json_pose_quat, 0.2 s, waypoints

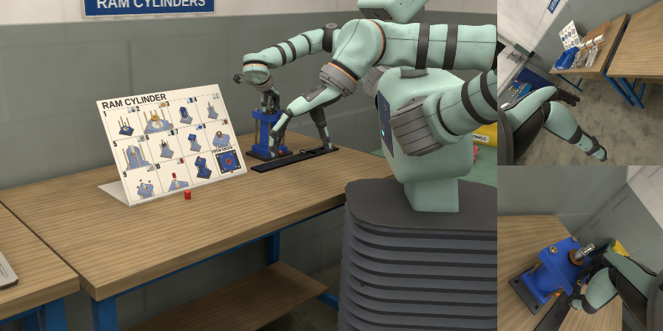R 419 -424 156, 0 0 -100, -59 -81 0, 4, tips 15 26 90, 15 51 92, 5 36 62. L 328 436 308, 0 0 -100, -94 -35 0, 81, tips 13 10 103, 18 -89 104, 3 -90 105. Base. Camera 346 1295 576, 8 -94 -33, -100 -9 1
{"right": {"position": [0.419, -0.424, 0.156], "rotation": [0.001, -0.951, 0.308, 0.000], "gripper": 0.004, "thumb": [0.015, 0.026, 0.090], "index": [0.015, 0.051, 0.092], "middle": [0.005, 0.036, 0.062]}, "left": {"position": [0.328, 0.436, 0.308], "rotation": [0.001, -0.821, 0.571, 0.000], "gripper": 0.081, "thumb": [0.013, 0.010, 0.103], "index": [0.018, -0.089, 0.104], "middle": [0.003, -0.090, 0.105]}, "base": [0.000, 0.000, 0.000]}

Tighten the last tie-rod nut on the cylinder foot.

{"right": {"position": [0.419, -0.423, 0.156], "rotation": [0.001, -0.885, 0.465, 0.000], "gripper": 0.003, "thumb": [0.015, 0.027, 0.090]}, "left": {"rotation": [0.002, -0.821, 0.571, 0.000]}}
